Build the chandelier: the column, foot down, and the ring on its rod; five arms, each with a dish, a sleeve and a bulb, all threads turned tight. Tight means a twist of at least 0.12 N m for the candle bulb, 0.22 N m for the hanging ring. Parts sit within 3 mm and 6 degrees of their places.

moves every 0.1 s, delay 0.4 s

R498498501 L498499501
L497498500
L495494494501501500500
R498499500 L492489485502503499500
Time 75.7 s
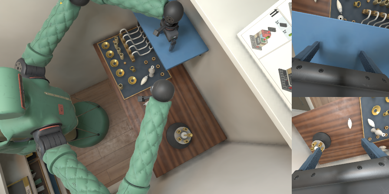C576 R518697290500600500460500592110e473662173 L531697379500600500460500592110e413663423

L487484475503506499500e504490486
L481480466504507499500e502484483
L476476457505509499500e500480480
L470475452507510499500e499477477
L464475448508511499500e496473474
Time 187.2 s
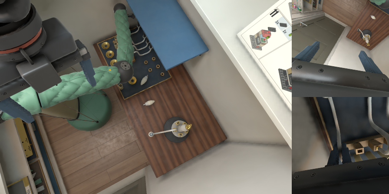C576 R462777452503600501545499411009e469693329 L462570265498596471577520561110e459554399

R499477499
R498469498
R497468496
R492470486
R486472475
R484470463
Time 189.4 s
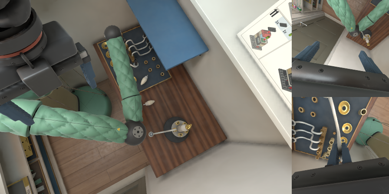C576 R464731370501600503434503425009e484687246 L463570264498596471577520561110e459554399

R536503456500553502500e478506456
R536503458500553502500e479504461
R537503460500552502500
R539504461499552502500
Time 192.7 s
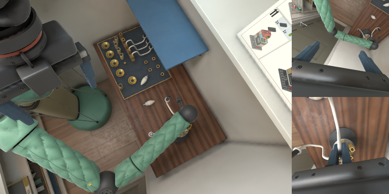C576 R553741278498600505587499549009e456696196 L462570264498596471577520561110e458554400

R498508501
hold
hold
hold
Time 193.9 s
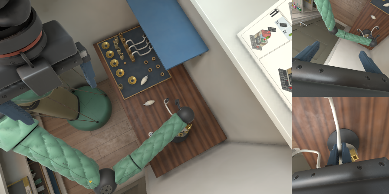C576 R553757278498600505587499549010e454701197 L463570264498596471577520561110e459555400

R499501501500500501522
hold
hold
hold
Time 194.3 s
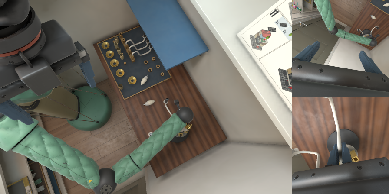C576 R553757278499600505587499549010e454701198 L462570264498596471577520561110e459555400

R497495502
R495487505
R493477510500498499500
R487465519501487499500
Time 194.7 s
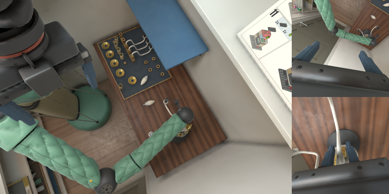C576 R553758278498600505587500549032e454701198 L463570264498596471577520561110e459554400

R480458527501474499500
R474459534500462498500
R470465539500454498500e515485507
R466473543501450498500e515487509
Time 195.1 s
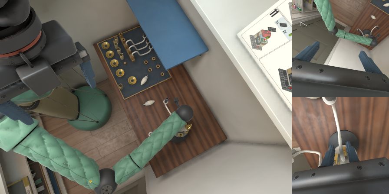C576 R550749282498600505583498556032e455699197 L462570264498596471577520561110e458554400

R461482546501446498500e514492512
R460492545500447497500e513497515
R460497546500446497500e513498518
R460501546500446498500e514499521
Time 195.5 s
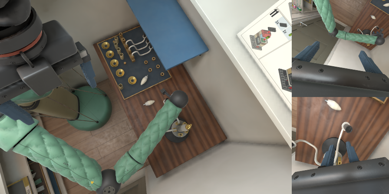C576 R535734301499600505519496598032e460692198 L462570264498596471577520561110e459554400

R461504545500447498500e514500522
R461508545500446498500e514501524
R462509545500445498500e515500527
R464510544499446498500e516500529
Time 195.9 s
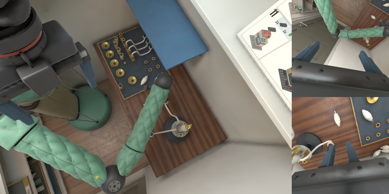C576 R521733319500600504449497586032e465691205 L462570264498596471577520561110e459554400

R464511545499446497500e517500533
R464512547500446498500e517499536
R466513547499446498500
R468514548499446498500
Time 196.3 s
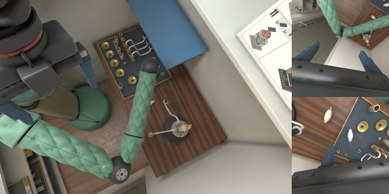C576 R503738341501600503401501510032e472690216 L462570264498596471577520561110e459554400

R470515550499447498500
R474515551499447498500
R476517555499446498500
R485518555498448498500
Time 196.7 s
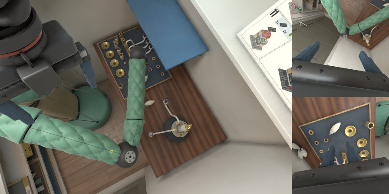C576 R488745362502600502425503434032e480690233 L462570264498596471577520561110e459554399

R493520556498448498500
R505523551499455499500
R513527545499461499500
R514524530500476499500
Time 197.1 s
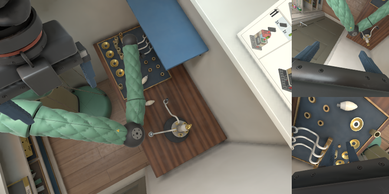C576 R481752383503600501488502401032e486687258 L462570264498596471577520561110e458554399

R510518519500489499500
R504509507501497500500
hold
R500499499
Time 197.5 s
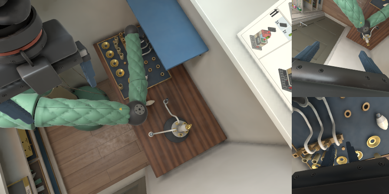C576 R486765402503600501544499410032e487685278 L463570264498596471577520561110e458554398

hold
R499500500
R500509501e499501504
R500518501e496507506
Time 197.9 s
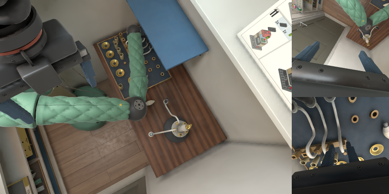C576 R486766404503600502545500411032e487686280 L462570264498596471577520561110e458554399

R500521500
R500521500
R499513500
hold
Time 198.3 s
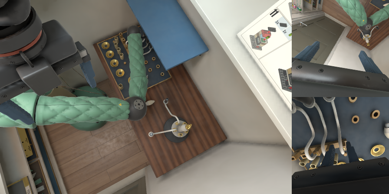C576 R487771404503600502545500411032e486687281 L462570264498596471577520561110e459554399

hold
R499498500500500499468
hold
R499499501
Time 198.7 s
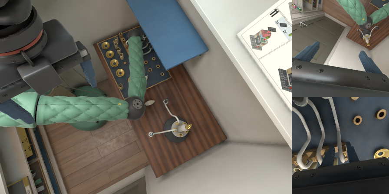C576 R487777404503600502545500411032e485690281 L462570264498596471577520561110e459554399

hold
hold
hold
hold
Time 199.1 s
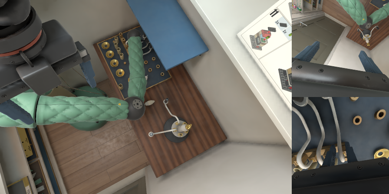C576 R487777404504600502545500411009e485690281 L462570264498596471577520561110e459554399

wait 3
R499500500
hold
hold
R499489500
R499477500
R498470499
R497471496500501500500
R496476483500505500500
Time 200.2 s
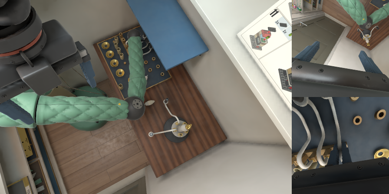C576 R487776404504600502545500411010e485690281 L462570264498596471577520561110e459554399

R495479469500510501500
R496479455500514501500
R499478447499515501500
R502477443499516500500e500489445
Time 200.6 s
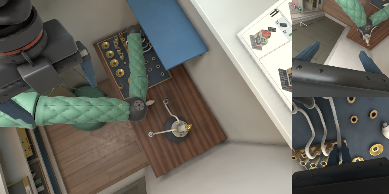C576 R486764401504600502542500409010e488685276 L462570264498596471577520561110e459554399

R504478443500517500500
R506478443500518501500
R508479444499519501500
R511479444499519501500
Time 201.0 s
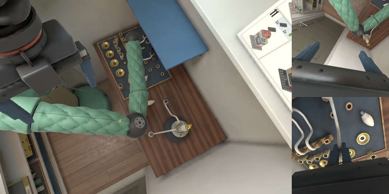C576 R486753375504600501517501401009e488681254 L463570264498596471577520561110e459554399

R513479444499520500500
R514479444499520500500
R515480446499520501500e483485452
R518480445499521500500
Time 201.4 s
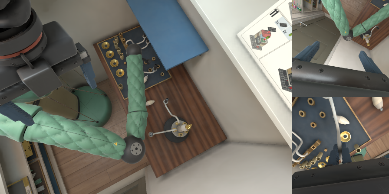C576 R490746353502600501492501400009e483677229 L462570264498596471577520561110e459554399

R518481447499520500500
R521482445499521500500
R522483446499521500500
R524484446499521500500e477485464
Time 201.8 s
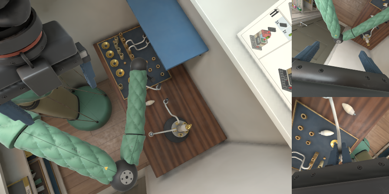C576 R498736325502600499458500409009e475670206 L462570264498596471577520561110e459555399

R525485448499521500500e479485469
R527486448499521499500e479487472
R529487447499521499500
R530489449499521499500
